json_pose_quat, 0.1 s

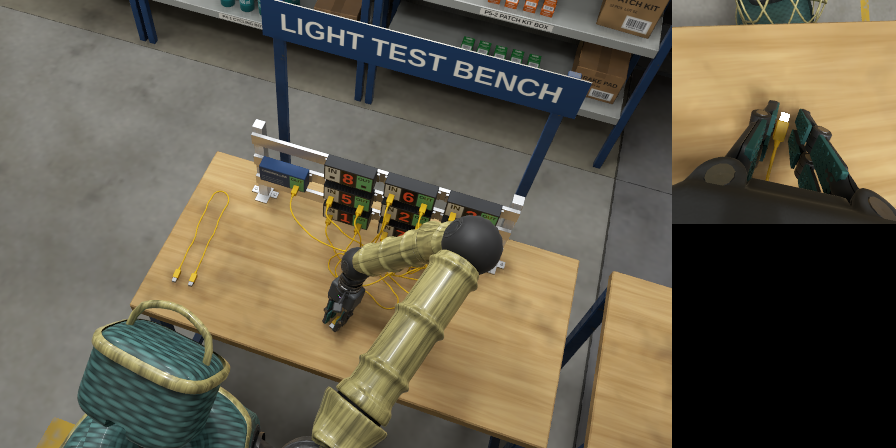R 607 -227 857, -25 19 -95, 57 82 2, 25. Base. Camera -191 -264 2591, 54 4 -84, 11 -99 3
{"arm": {"position": [0.607, -0.227, 0.857], "rotation": [0.150, -0.293, -0.943, -0.055], "gripper": 0.025}, "base": [0.000, 0.000, 0.000]}

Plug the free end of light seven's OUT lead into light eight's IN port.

{"arm": {"position": [0.607, -0.226, 0.853], "rotation": [0.149, -0.293, -0.943, -0.056]}}
